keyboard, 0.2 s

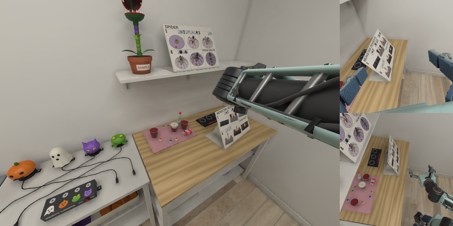R 325 204 414, 67 44 60, 72 -17 -67, 138. Base. Head 5 31. Camera 697, 0 52 86, 100 0 0

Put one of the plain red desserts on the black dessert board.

B 12 -34 3.0
